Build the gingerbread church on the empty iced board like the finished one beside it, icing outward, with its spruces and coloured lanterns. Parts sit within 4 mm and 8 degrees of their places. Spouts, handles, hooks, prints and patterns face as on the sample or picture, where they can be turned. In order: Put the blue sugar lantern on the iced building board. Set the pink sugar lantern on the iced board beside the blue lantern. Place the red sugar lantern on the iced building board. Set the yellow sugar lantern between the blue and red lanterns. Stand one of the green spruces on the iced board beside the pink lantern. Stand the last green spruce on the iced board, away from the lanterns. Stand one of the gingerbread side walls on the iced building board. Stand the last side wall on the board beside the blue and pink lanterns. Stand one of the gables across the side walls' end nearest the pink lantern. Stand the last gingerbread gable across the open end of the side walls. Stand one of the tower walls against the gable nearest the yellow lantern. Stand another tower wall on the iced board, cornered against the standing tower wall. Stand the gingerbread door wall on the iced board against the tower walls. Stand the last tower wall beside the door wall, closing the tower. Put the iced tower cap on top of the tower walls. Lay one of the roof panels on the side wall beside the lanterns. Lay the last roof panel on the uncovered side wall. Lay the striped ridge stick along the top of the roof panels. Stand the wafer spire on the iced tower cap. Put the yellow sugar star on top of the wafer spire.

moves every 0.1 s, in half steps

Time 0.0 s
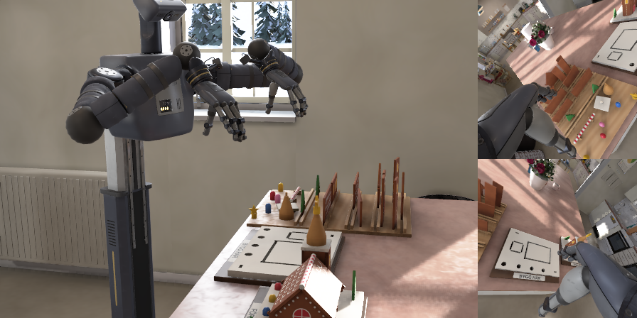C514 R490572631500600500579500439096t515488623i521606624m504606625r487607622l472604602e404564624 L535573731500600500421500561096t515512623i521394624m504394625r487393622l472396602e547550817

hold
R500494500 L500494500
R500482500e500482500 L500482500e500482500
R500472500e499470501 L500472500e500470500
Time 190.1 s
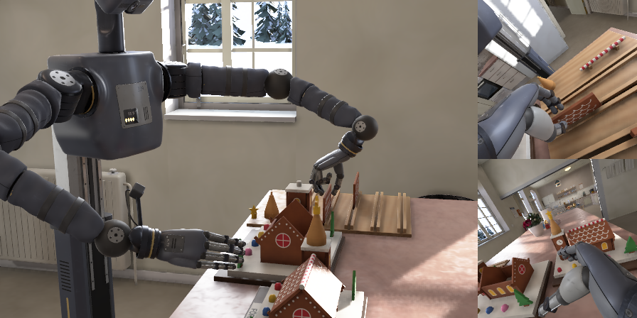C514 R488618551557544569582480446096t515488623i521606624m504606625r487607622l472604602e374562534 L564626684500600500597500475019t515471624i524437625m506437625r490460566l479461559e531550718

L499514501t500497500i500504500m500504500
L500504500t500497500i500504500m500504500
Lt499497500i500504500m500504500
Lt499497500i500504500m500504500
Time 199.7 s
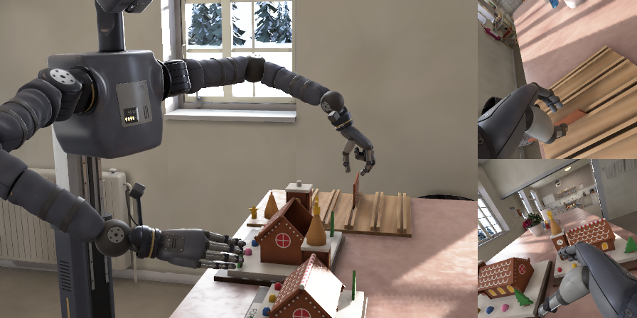C514 R488618551557544569582480446096t515488623i521606624m504606625r487607622l472604602e374562534 L590616713490599502404490525029t515475624i523431625m506431625r490460566l479461560e512540762

L515512573494500476500
L509516546497500484500
L506514522499500493500
L501508507
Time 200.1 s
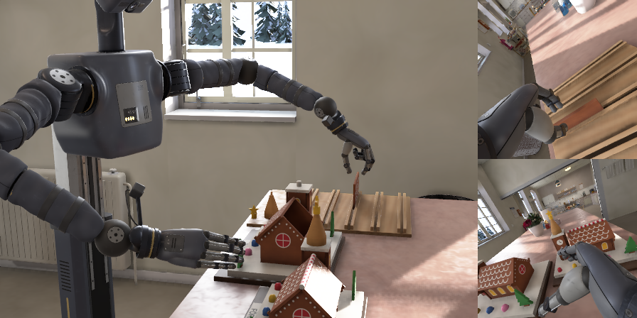C514 R488618551557544569582480446096t515488623i521606624m504606625r487607622l472604602e374562534 L593619722500600499403500525029t515475624i523431625m506431625r490460566l479461560e506542769

hold
L500500500
hold
hold
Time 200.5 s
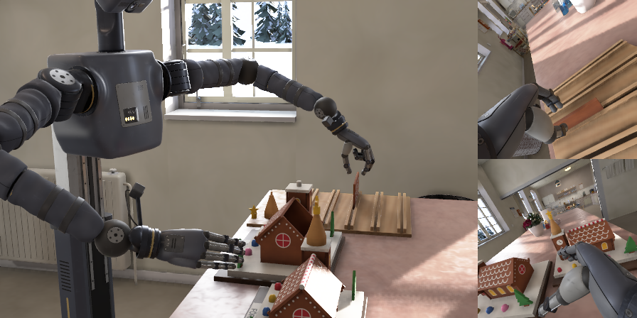C514 R488618551557544569582480446096t515488623i521606624m504606625r487607622l472604602e374562534 L593619722500600500403500525029t515475624i523431625m506431625r490460566l479461560e506542769

L500508500t500495500i500505500m500505500
L499518501501500499500
L499524501t500495500i500505500m500505500
L500524500t500496500i500505500m500505500
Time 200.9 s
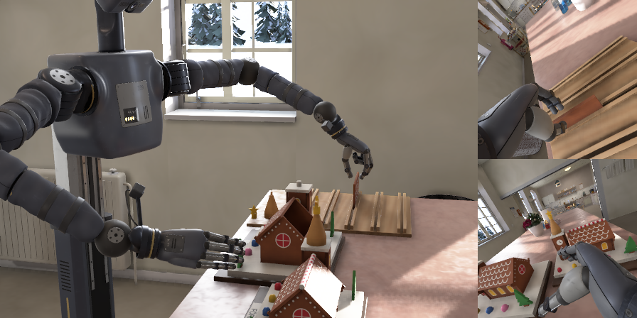C514 R488618551557544569582480446096t515488623i521606624m504606625r487607622l472604602e374562534 L592623722500600500403500525019t515470624i523436625m506436625r490460566l479461560e506543768

L500522500t500496500i500505500m500505500
L500520500t500496500i500505500m500505500
Lt500496500i500505500m500505500
Lt500496500i500505500m500505500
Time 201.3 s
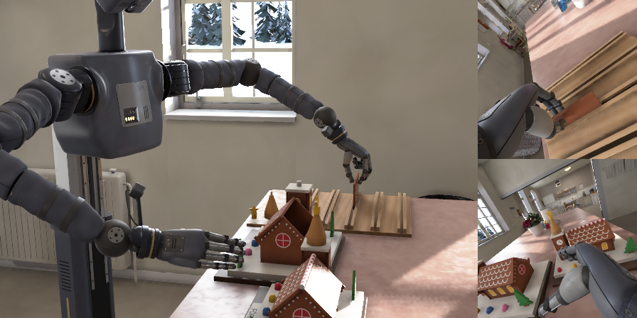C514 R488618551557544569582480446096t515488623i521606624m504606625r487607622l472604602e374562534 L593627722500600500403500525009t515466624i523442626m506442625r490460566l479461560e508544767

Lt500496500i500506500m500505500
Lt500495500i500506500m500505500
L500498500t500499500
L500484500t501491497i499504498m500503498r500499499l500500499
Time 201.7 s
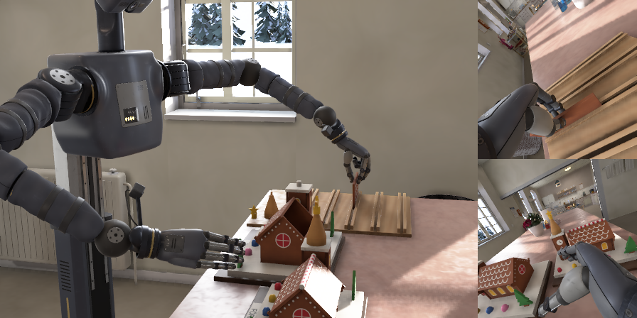C514 R488618551557544569582480446096t515488623i521606624m504606625r487607622l472604602e374562534 L592626722500600500403500525004t515465625i524446626m506446626r490460566l479461560e508544767

L499470499t502483493i498506496m500506495r500500497l500500497
L498464491499500496500t503477490i498508495m500508494l501500497
L492470483498500491500t502479492i498510496r500500497
L484476455499502484500i498512496m499510496r500500497l501499497
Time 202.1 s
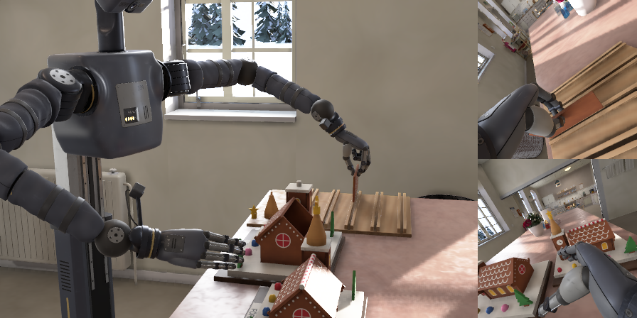C514 R488618551557544569582480446096t515488623i521606624m504606625r487607622l472604602e374562534 L592619719505600499403505525001t515461624i524446625m507445625r491460563l479461557e505543769

L477480427500502479500t502482493m498511495
L471484402498500477500t502481492r500500497
L468486389499500474500i497510495r500500497l500500498
L468486386499500474500
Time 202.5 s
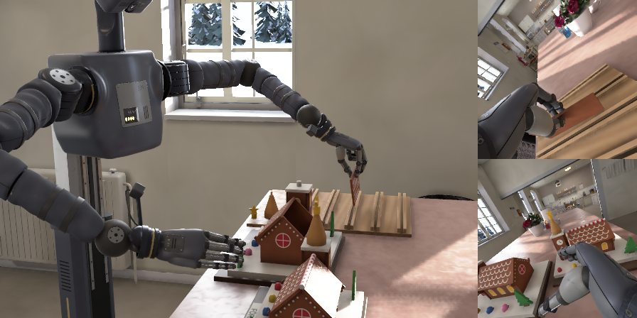C514 R488618551557544569582480446096t515488623i521606624m504606625r487607622l472604602e374562534 L587616701521598499405520525001t515462624i524447625m506446625r491460560l479460554e508544767

L469484388497500476500m500510495r499499497l500500498
L471484387498500477500
L471482387497502479500e550506430
L471480387497502479500r500499499l500499499
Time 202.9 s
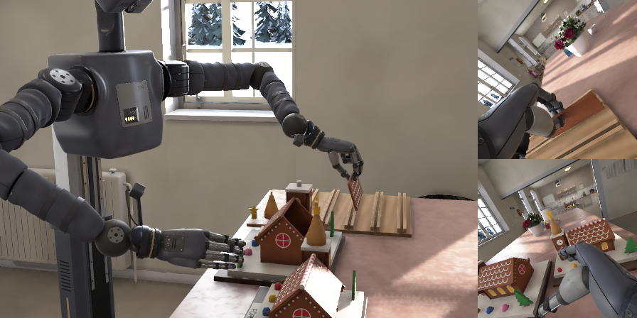C514 R488618551557544569582480446096t515488623i521606624m504606625r487607622l472604602e374562534 L580612673539592497411539526001t515462624i524446625m507446625r490459557l479460552e517546755

L471476389497502479500
L469476391497502481500
L468476392495502486500r500499499l500499499e536512408
L463476393495502488500e532504401
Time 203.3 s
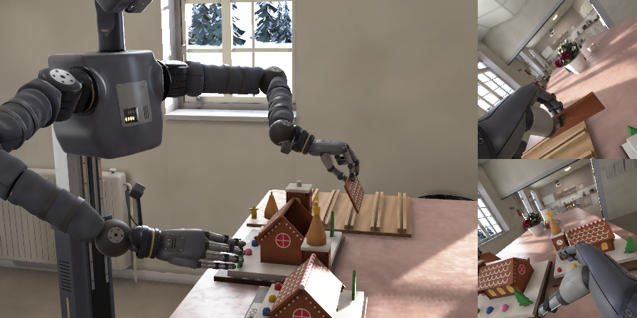C514 R488618551557544569582480446096t515488623i521606624m504606625r487607622l472604602e374562534 L574607648551586494417550525001t515462624i524446625m507446625r490458557l478458551e526549736

L458476393495502488500e525508399
L450478397496502493500e518510403
L443482401496502498500e511510401
L436486405497502503500e505508404
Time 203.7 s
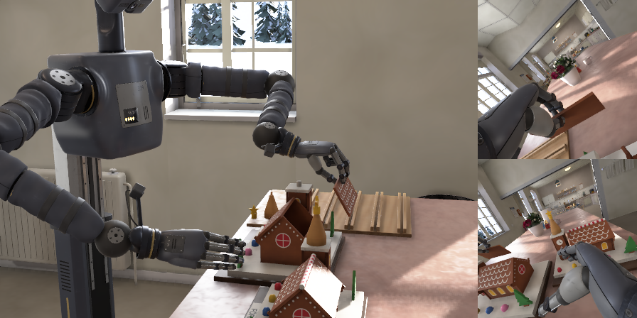C514 R488618551557544569582480446096t515488623i521606624m504606625r487607622l472604602e374562534 L562602626554584490420554524001t515462624i524446625m507446625r490458556l478458551e531550715

L430488410497502505500e499506406
L424494415498502510500e494506409
L422498419498502513500e488510412
L429502430498502513500
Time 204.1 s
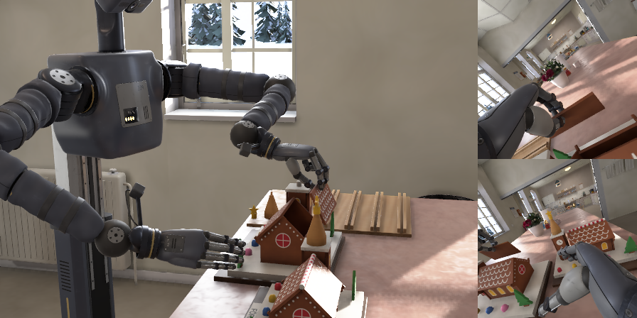C514 R488618551557544569582480446096t515488623i521606624m504606625r487607622l472604602e374562534 L546601607547587488416549525001t515462624i524446625m507446625r490458556l478458551e530552695

L442510445498502513500
L464514465500500508500
L484518485500500506500
L496512496
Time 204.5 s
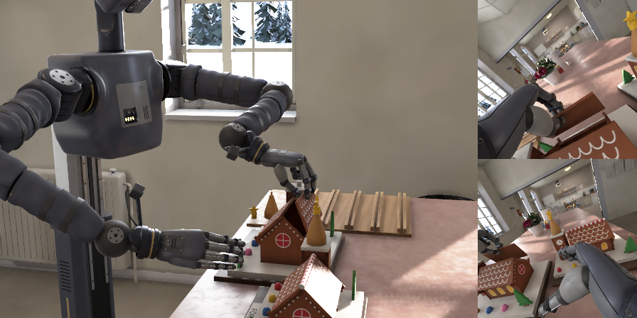C514 R488618551557544569582480446096t515488623i521606624m504606625r487607622l472604602e374562534 L539604600542590488414544525001t515462624i524446625m507446625r490458556l478458551e527556686

hold
hold
hold
L499504501501496499500
L497510503501494499500
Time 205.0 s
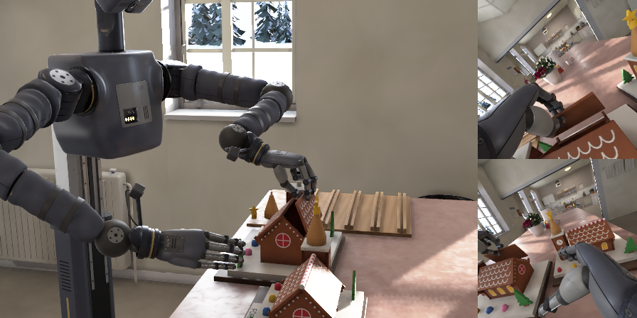C514 R488618551557544569582480446096t515488623i521606624m504606625r487607622l472604602e374562534 L539605600542590489413544524001t515462624i524446625m507446625r490458556l478458551e527556685

L494514503500496497500
L494512503e497504494
L493508504499500496500e497502494
L491506502499500496500e497502494
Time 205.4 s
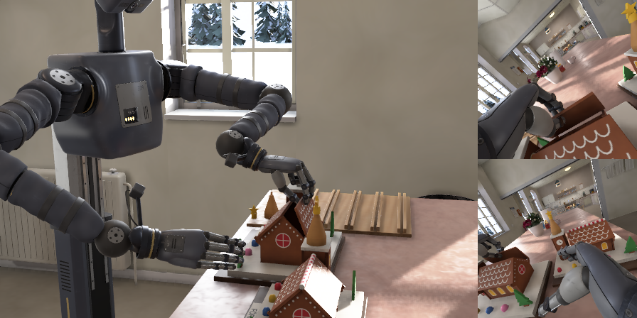C514 R488618551557544569582480446096t515488623i521606624m504606625r487607622l472604602e374562534 L538608601545589489414546522001t515462624i524446625m507446625r490458556l478458551e526558684

L493508501499500493500
L496506501498500491500t503481492i497510496m499511494r500499499
hold
hold
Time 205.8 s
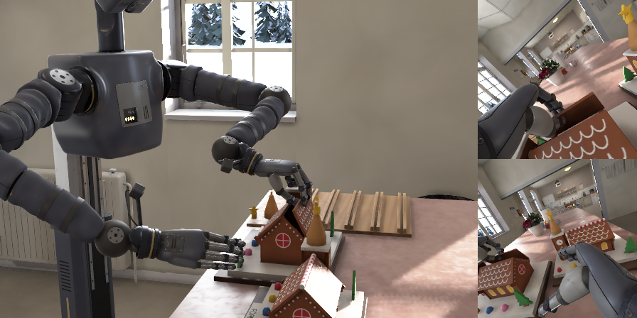C514 R488618551557544569582480446096t515488623i521606624m504606625r487607622l472604602e374562534 L537609601549587488416550522001t515462624i524446625m507446625r490457556l478458551e526559683

hold
hold
L499500501t502485495i498508497m498508496
Lt501495499i500503499m499503499
L499500501501500507500t500501500i500499500m500499500
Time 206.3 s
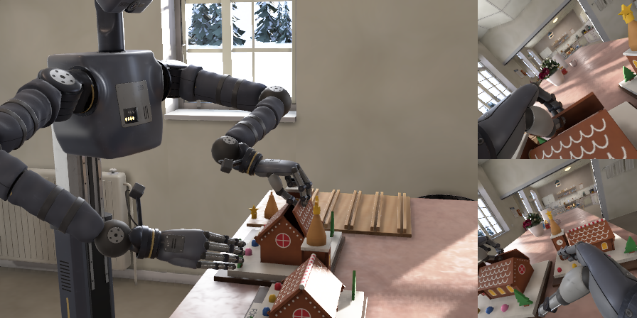C514 R488618551557544569582480446096t515488623i521606624m504606625r487607622l472604602e374562534 L536609601548587488416550522001t515463624i523446625m506446625r490457555l478458551e525559683

L497500500505500514500t500502500i500498500m501498500
L496498501505500517500t500503500i500496500m501497500
L496496501505500517500i500496500m501496500
L496496501505500517500t500502500
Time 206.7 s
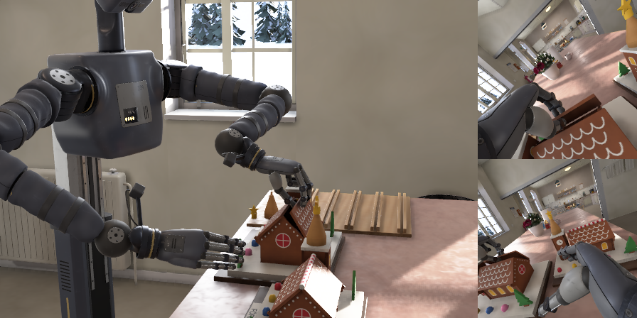C514 R488618551557544569582480446096t515488623i521606624m504606625r487607622l472604602e374562534 L536609601539591491411540523007t515466624i524443625m507443625r490457555l478458551e526558684

L499496501505500517500
L496494501503500516500
L494494503502500514500e504486504
L493492501502500511500
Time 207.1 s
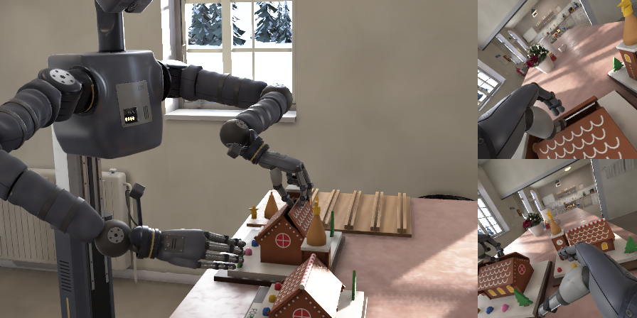C514 R488618551557544569582480446096t515488623i521606624m504606625r487607622l472604602e374562534 L534608602526596494407527524011t515467624i524441625m508441625r490457555l478458551e527557686

L493490501503500506500
L494494503
Lt500499500i500499500m499498500r500501502l500501501
Lr500502506l501502505
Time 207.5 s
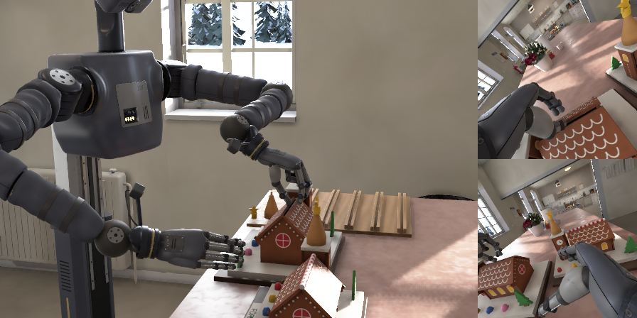C514 R488618551557544569582480446096t515488623i521606624m504606625r487607622l472604602e374562534 L533607602524597495406524524011t515467624i524441625m508441625r490457555l478458551e527556686

Lm499499500r500502505l500502504
L500498500t500504500i500496500m499496500r500501507l501502506
L496486501t500509500i500491500m499492500
L493472504500504500500r500500504l501500504
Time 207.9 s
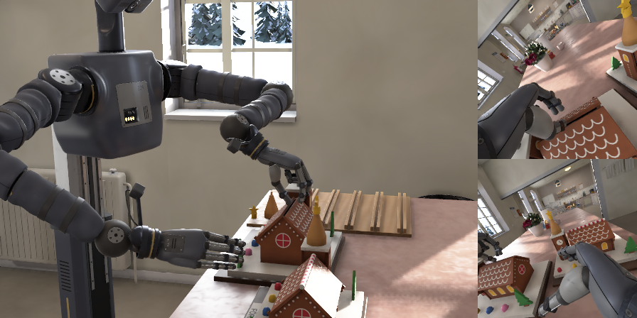C514 R488618551557544569582480446096t515488623i521606624m504606625r487607622l472604602e374562534 L533606602524597495406524524018t515470624i524437625m506436625r490460563l479461557e527555686

L495460515500518503500l500500502
L498454531503534506500m500498500r500500502
L511454560502550509500l500500501
L519460587504562510500e514460662
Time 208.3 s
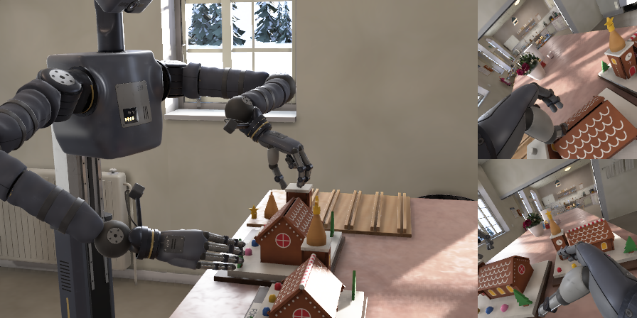C514 R488618550557544569582480446096t515488623i521606624m504606625r487607622l472604602e374562534 L532597609519598491414521546029t515475624i524431625m506431626r490460566l479461559e531549701

L527472608507568510500
L528484615508568512500
Re499500501 L525494606508564509500e461476651
Re499500501 L523500595507558507500e457474617
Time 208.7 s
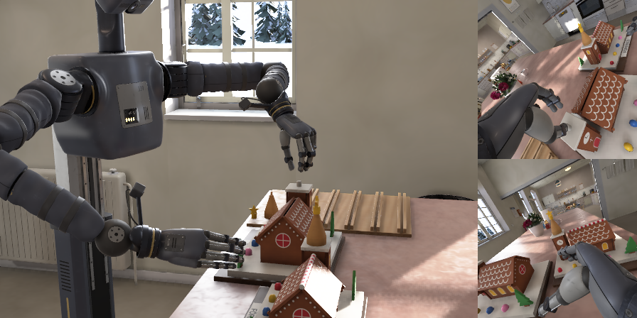C514 R488618551557545569582480446096t515488623i521606624m504606625r487607622l472604602e374562534 L537593632507599491446512583029t515475624i524431625m506431626r490459566l479461560e526543738

L522508590508554506500
L519514587507552505500
L519518587505554503500
L516524590507558502500
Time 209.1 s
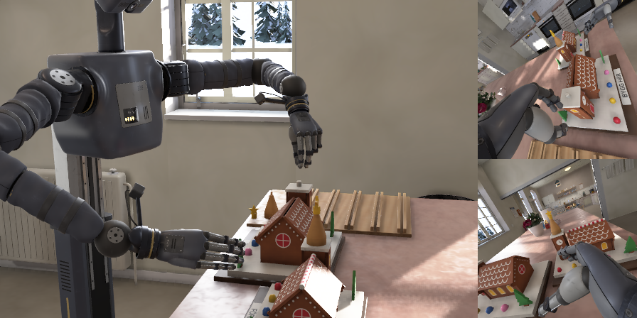C514 R488618551557544569582480446096t515488623i521606624m504606625r487607622l472604602e374562534 L541596652500600494482506598029t515475624i524431625m506431626r490459566l479461560e517542755

L512528591506560500500
L508532595506564500500
L505540601506568500500
L503544605504572499500
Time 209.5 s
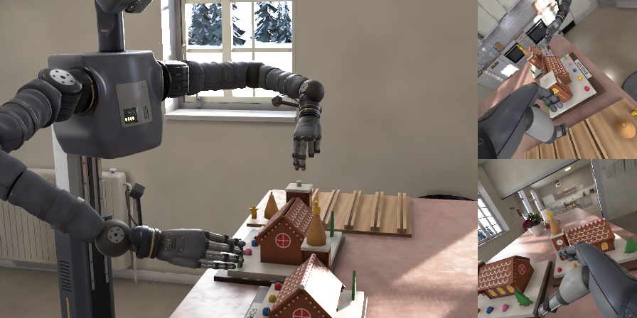C514 R488618551557544569582480446096t515488623i521606624m504606625r487607622l472604602e374562534 L544603673499600498529502596029t515475624i524431625m506431626r490459566l479461560e512545762

L503548608504574499500
L504550609504574499500e500506500
L501550609504574499500e501502499
L501546609501574499500
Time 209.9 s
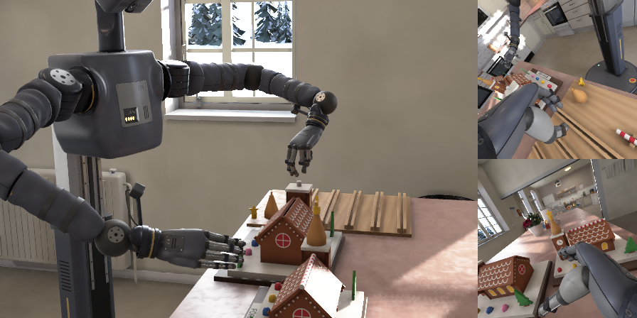C514 R488618551557544569582480446096t515488623i521606624m504606625r487607622l472604602e374562534 L544613697500600500574500567029t515475624i524431625m506431626r490459566l479461560e511547763

L501546609501576499500
L501548609503576500500
L501550609503576500500
L502550601501572501500
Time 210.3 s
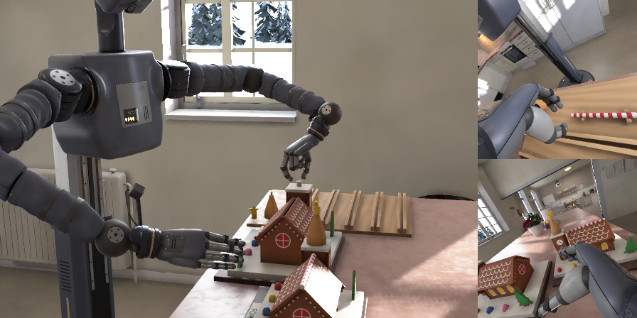C514 R488618551557544569582480446096t515488623i521606624m504606625r487607622l472604602e374562534 L544623720500600499598500517029t515475624i524431625m506431626r490459566l479461560e510549764

L501550588503568500500
L501546564503554500500
L500538535503536500500
L502526514501520499500
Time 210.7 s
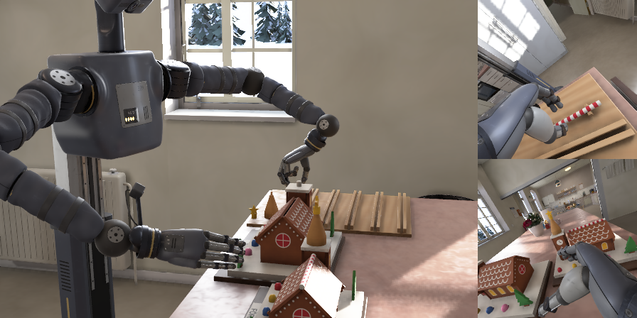C514 R488618551557544569582480446096t515488623i521606624m504606625r487607622l472604602e374562534 L544633735499600499598501479029t515475624i524431625m506431626r490459566l479461560e510551764

L501512504501508499500
hold
L500500500
hold
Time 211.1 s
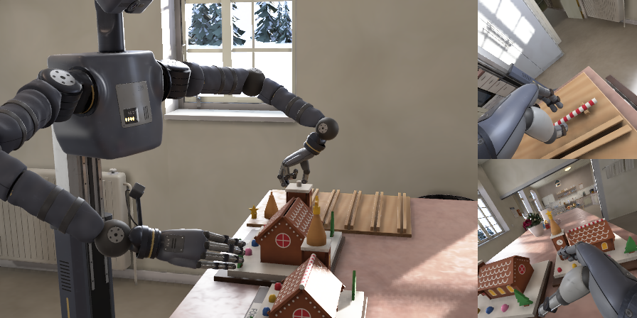C514 R488618551557544569582480446096t515488623i521606624m504606625r487607622l472604602e374562534 L545635735500600500597500475029t515475624i524431625m506431626r490459566l479461560e511552763

L500506500t500495500i500505500m500505500
L500518500e505498493
L501526501t500495500i500505500m500505500
L501528499t500496500i500505500m500506500
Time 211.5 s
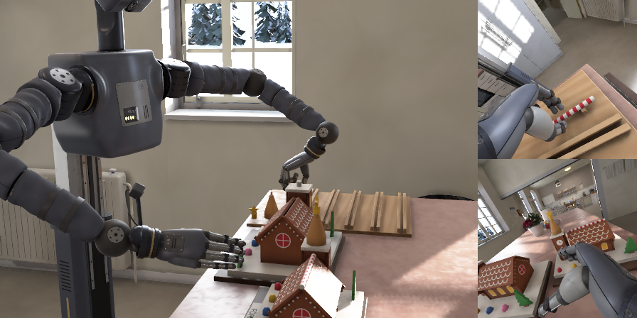C514 R488618551557544569582480446096t515488623i521606624m504606625r487607622l472604602e374562534 L545639735500600500597500475019t515471624i524436625m506436626r490459566l479461560e512552762

L500522500t500496500i500505500m500505500
Lt500496500i500505500m500506500
Lt500496500i500505500m500506500
Lt500496500i500505500m500506500
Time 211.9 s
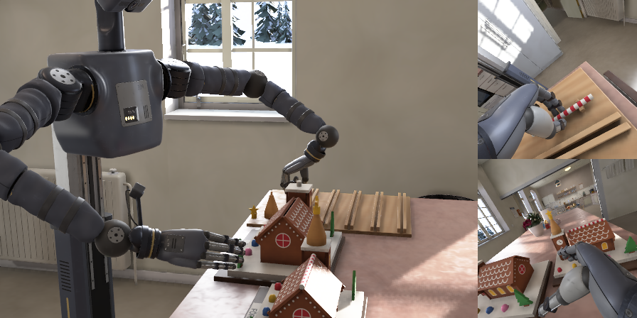C514 R488618551557544569582480446096t515488623i521606624m504606625r487607622l472604602e374562534 L545641735500600500597500475009t515466624i524442626m506443626r490459566l479461560e512553761

Lt500496500i500506500m500506500
L500492500t500499500i500503500m500502499
L501476499t500494498i499503499m500504498r500500499l500500499
L500462497501496499500t501487496i498505497m500506496r500500497l500500497
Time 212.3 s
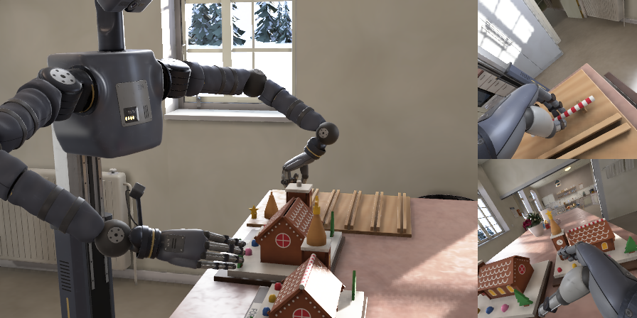C514 R488618551557544569582480446096t515488623i521606624m504606625r487607622l472604602e374562534 L545637735500600500597500475007t515467625i524444626m506444626r490459566l479461559e512552762

L497458494501486499500t501483494i498506497m499507496l501500497
L494454478500472500500r500500497
L490448456500454500500i499507498m499508497r500500497l501499497
L485446433500440500500i499508497
